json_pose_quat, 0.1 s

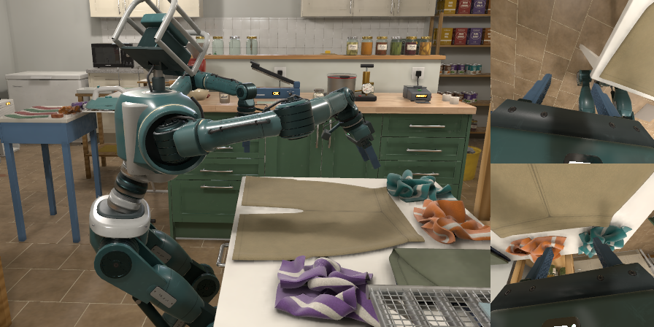R 633 -182 946, 47 -9 -88, 16 99 -2, 76. L 357 258 899, -1 0 -100, -16 -99 0, 76. Base. Camera -41 -1343 1312, 23 93 -28, 97 -24 0
{"right": {"position": [0.633, -0.182, 0.946], "rotation": [0.246, 0.075, 0.966, -0.028], "gripper": 0.076}, "left": {"position": [0.357, 0.258, 0.899], "rotation": [0.002, -0.997, 0.082, 0.005], "gripper": 0.076}, "base": [0.000, 0.000, 0.000]}

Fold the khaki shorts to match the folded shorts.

{"right": {"position": [0.650, -0.158, 0.927], "rotation": [0.259, 0.088, 0.961, -0.034], "gripper": 0.072}, "left": {"position": [0.358, 0.233, 0.891], "rotation": [-0.002, -0.995, 0.095, 0.005], "gripper": 0.071}}
